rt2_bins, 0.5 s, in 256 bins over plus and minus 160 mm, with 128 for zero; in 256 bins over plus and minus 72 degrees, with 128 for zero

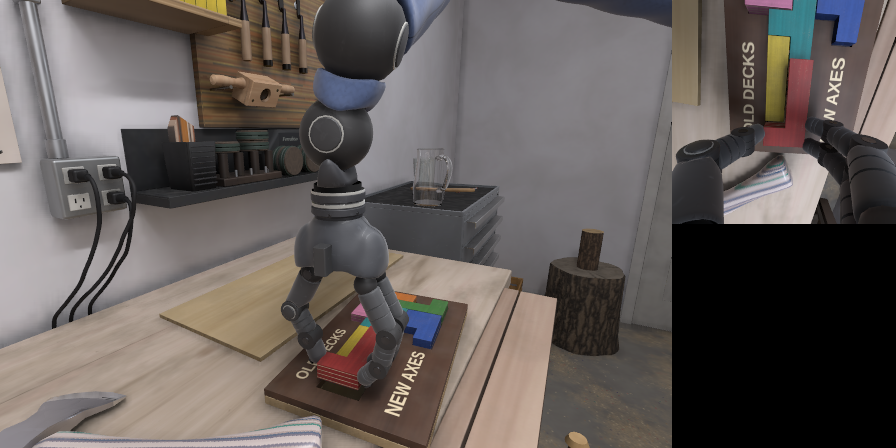R 641 144 65, -1 -1 -100, -100 -5 1, 50, tips 0 -36 176, 15 36 178, -15 36 178. Camera 456 491 329, 47 -85 -24, -88 -48 -2

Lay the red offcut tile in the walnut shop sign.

0 129 127 120 128 128 128 196 128 128 128 128 128 128 128 128 128
